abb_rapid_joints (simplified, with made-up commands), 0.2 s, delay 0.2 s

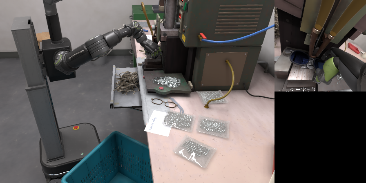R joints 136 42 55 93 -95 -74 95, 586 -159 915, 17 17 -97, 72 -70 0, 25, tips 18 23 98, 20 77 98, 7 50 63, -12 46 58, -25 44 52. Torso joints 579. Camera 37 -1323 1488, 30 79 -54, 94 -35 0
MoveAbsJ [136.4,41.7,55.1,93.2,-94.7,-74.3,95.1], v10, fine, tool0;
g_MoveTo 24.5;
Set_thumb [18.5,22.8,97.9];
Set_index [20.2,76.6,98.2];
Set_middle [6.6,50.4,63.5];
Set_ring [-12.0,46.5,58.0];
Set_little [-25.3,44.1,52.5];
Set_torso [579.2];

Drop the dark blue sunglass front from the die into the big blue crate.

MoveAbsJ [137.1,41.7,55.3,92.7,-94.1,-74.9,94.2], v20, fine, tool0;
g_MoveTo 9.9;
Set_thumb [19.6,34.7,93.5];
Set_index [21.6,64.9,94.7];
Set_middle [6.6,50.5,61.5];
Set_ring [-12.0,46.5,56.0];
Set_little [-25.3,45.1,51.5];
